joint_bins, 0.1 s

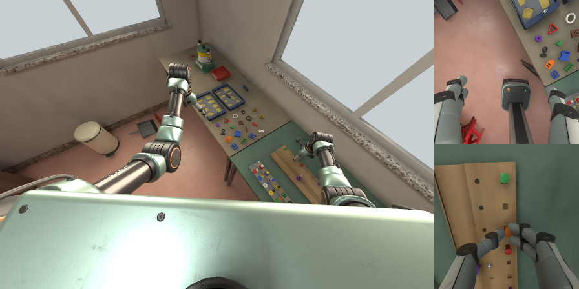R joints 16 24 55 22 -72 42, 476 -464 41, 3 -5 -100, 57 -82 6, 5, tips 0 -11 146, 12 10 147, -12 12 147. L joints 38 -9 70 -8 -108 93, 599 164 261, 0 0 -100, 0 -100 0, 126, tips 0 75 145, 12 -74 147, -12 -74 147. Torso joints 890. Base. Camera 119 2 852, 47 2 -88, 5 -100 0

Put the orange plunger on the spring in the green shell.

121 131 142 131 121 132 0 128 128 128 128 128 128 128 128 128 128 128 128 128 128 128 255 128 128 128 128 128 128 128 128 128 128 128 128 128
